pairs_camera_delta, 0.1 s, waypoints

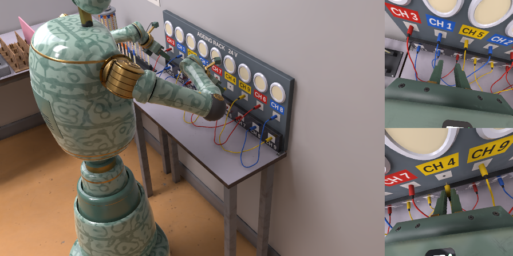R 119 -165 1848, 59 37 72, 53 49 -69, 11. L -127 -336 2018, 57 36 74, 57 47 -67, 28. Base. Camera 1149, -5 -80 -60

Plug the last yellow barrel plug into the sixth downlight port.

R: position x=+4 y=-1 z=+3 rotation rx=+0.0 ry=-1.6 rz=-1.4 grip=-11 | L: position x=+0 y=+0 z=+0 rotation rx=-0.5 ry=-0.5 rz=+0.5 | base forward=+0 left=+0 turn_left=+0.0
